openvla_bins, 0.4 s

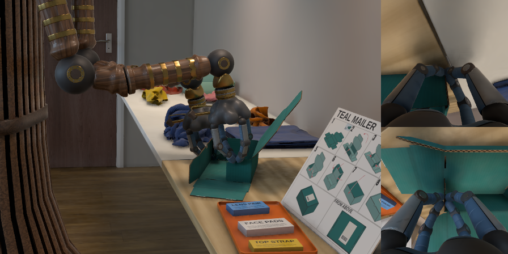R 136 88 1763, 18 97 17, 82 -24 52, 10, tips 0 -14 177, 15 2 177, 1 15 177, -14 -1 177. L 69 100 2025, 24 94 25, -56 -7 83, 10, tips 0 10 173, 11 -1 173, 1 -19 173, -13 2 173. Base. Camera 1323, 3 -98 -20

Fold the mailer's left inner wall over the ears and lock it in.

133 90 144 128 127 134 17 128 125 129 130 127 129 127 130 129 125 129 129 128 128 128 128 128 128 0 128 128 128 128 128 128 128 128 128 128 128 128 128 128 128
